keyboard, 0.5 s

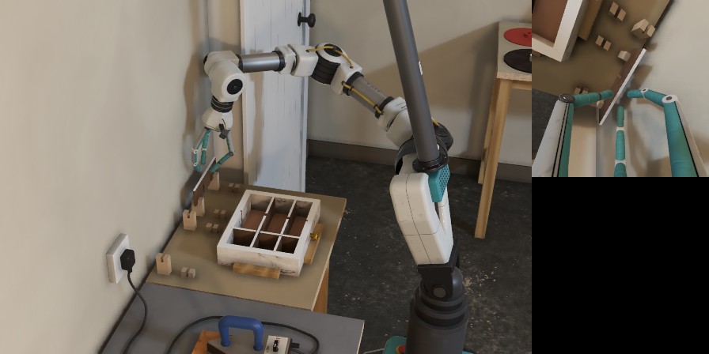R -179 1177 1925, -26 96 6, -93 -27 26, 30, tips 0 -22 199, 18 11 199, -18 11 199. Camera 2112, 0 53 85, 100 0 0

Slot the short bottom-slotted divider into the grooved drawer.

> f19 s1 x7 thumb 0 4 0 index -4 -3 0 middle 3 -2 0
